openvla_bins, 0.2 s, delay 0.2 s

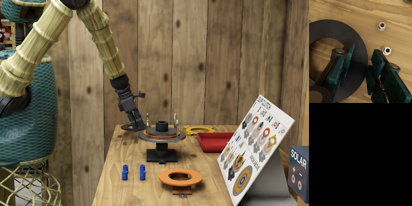R -75 103 1844, 36 89 28, 5 28 -96, 31. Base. Camera 512, 1 -98 -19

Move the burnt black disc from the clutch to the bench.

128 133 129 128 128 128 0 128 128 128
